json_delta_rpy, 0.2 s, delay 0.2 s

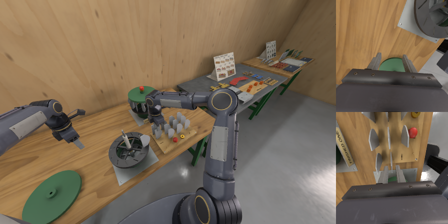R 510 -126 129, 0 0 -100, -97 -25 0, 20. L 513 284 176, 0 -1 -100, -86 -51 1, 60. Base. Camera 52 -29 671, 70 -26 -66, -35 -94 0

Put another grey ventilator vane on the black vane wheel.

{"right": {"position": {"x": -0.1, "y": 0.7, "z": -2.8}, "grip": 0.00}}
